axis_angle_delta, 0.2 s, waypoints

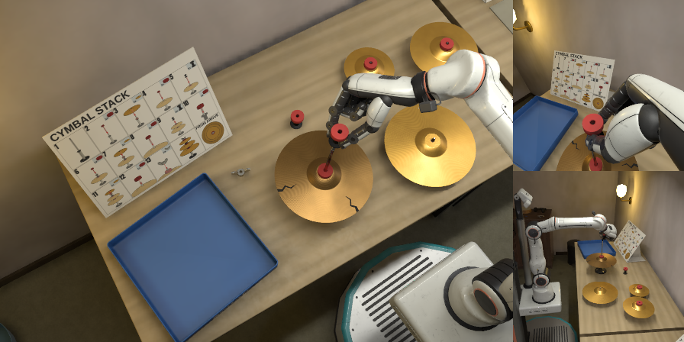R 541 177 325, -13 60 -79, 98 22 0, 3, tips 22 48 177, 23 81 179, 9 64 89, -14 61 80, -31 60 72. Camera 253 585 1335, 29 -20 -94, -55 -83 0

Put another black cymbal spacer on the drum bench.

position: 3.2 -3.4 0.5; rotation: 0.09 0.12 0.99 2.3; gripper: 0.0; thumb: 0.1 1.2 -0.3; index: 0.2 -1.4 -0.5; middle: 0.0 0.0 0.0; ring: 0.0 0.1 0.0; little: 0.0 0.0 0.0
